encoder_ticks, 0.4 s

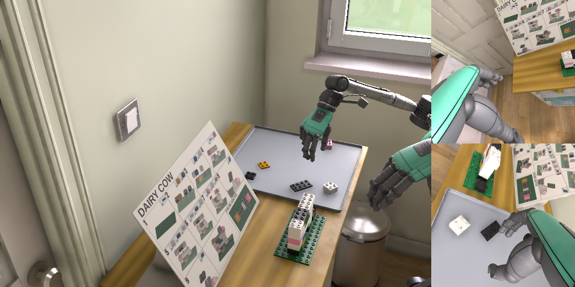R joints -46 69 81 115 112 -82 -38, 387 -425 98, 1 0 -100, 70 71 0, 56, tips 15 11 124, 23 82 125, 7 82 125, -10 40 66, -22 39 59. L joints 148 43 -70 115 107 -110 76, 349 95 347, 0 0 -100, -100 0 0, 96, tips 15 12 123, 21 -106 124, 4 -106 125, -13 -107 122, -28 -104 102. Torso joints 157. Base. Camera 691 751 909, 1 -84 -54, -100 2 -5
1524,2838,2968,3355,3317,1114,1617,56,15,11,124,23,82,125,7,82,125,-10,40,66,-22,39,59,3738,2536,1253,3359,3262,795,2916,96,15,12,123,21,-106,124,4,-106,125,-13,-107,122,-28,-104,102,157,0,0,2048

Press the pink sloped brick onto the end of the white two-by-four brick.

1547,2850,2935,3169,3386,947,1286,56,15,11,124,23,82,125,7,82,125,-10,41,66,-21,40,59,3735,2538,1251,3362,3261,797,2917,96,15,12,123,21,-106,124,4,-106,125,-13,-107,122,-28,-104,102,158,0,0,2048
